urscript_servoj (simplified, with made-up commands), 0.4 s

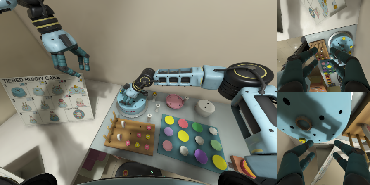R joints 96 22 -107 95 -78 39 67, 479 86 135, 10 58 -81, -99 3 -11, 50, tips 18 -33 131, 19 33 131, -19 32 131, -19 -33 131. L joints 145 47 -126 92 -45 96 10, 443 233 362, -9 -16 -98, 89 -46 0, 29, tips 19 23 131, 19 -22 131, -19 -22 131, -19 23 131. Torso joints 683. Base. Camera 132 0 580, 66 -1 -75, -1 -100 0
right: servoj([1.6724, 0.3847, -1.8620, 1.6583, -1.3647, 0.6859, 1.1683])
right: rq_move(142)
right: set_thumb([0.018, -0.033, 0.131])
right: set_index([0.019, 0.033, 0.131])
right: set_middle([-0.019, 0.032, 0.131])
right: set_ring([-0.019, -0.033, 0.131])
left: servoj([2.5264, 0.8265, -2.2001, 1.6101, -0.7934, 1.6681, 0.1660])
left: rq_move(189)
left: set_thumb([0.019, 0.023, 0.131])
left: set_index([0.019, -0.022, 0.131])
left: set_middle([-0.019, -0.022, 0.131])
left: set_ring([-0.019, 0.023, 0.131])
set_torso([0.683])
set_base([0.000, 0.000, 0.0000])

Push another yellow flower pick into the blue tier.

right: servoj([1.7350, 0.4471, -1.8897, 1.9260, -1.3839, 0.8184, 1.0588])
right: rq_move(141)
right: set_middle([-0.019, 0.033, 0.131])
left: rq_move(188)
left: set_index([0.019, -0.023, 0.132])
left: set_middle([-0.019, -0.023, 0.132])
